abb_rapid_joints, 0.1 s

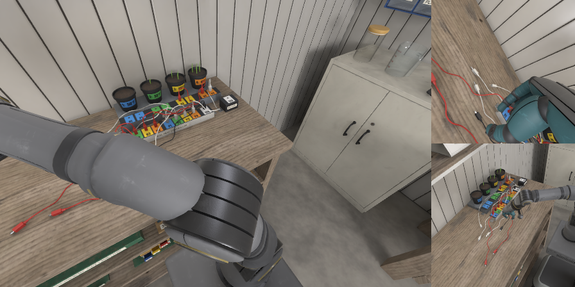R joints -97 12 -58 81 -14 68 31, 402 285 222, -4 -16 -99, 98 18 -7, 14, tips 13 21 104, 13 57 105, 5 37 62. Torso joints 480. Base. Head -30 49. Camera 6 120 570, 57 -34 -75, -51 -86 0
MoveAbsJ [-97.3,12.3,-57.6,81.4,-13.8,67.6,31.5], vmax, fine, tool0;
g_MoveTo 13.6;
Set_thumb [12.7,20.9,104.1];
Set_index [13.1,57.5,105.1];
Set_middle [5.4,36.7,62.4];
Set_torso [480.4];
Set_base [0.0,0.0,0.0];
Set_head [-30.5,48.7];

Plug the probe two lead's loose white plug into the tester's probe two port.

MoveAbsJ [-78.5,25.9,-45.4,70.5,-2.8,64.8,14.3], vmax, fine, tool0;
Set_thumb [12.7,21.0,104.1];
Set_index [12.7,57.7,105.3];
Set_middle [5.4,36.7,62.8];
Set_base [0.0,-0.1,0.0];
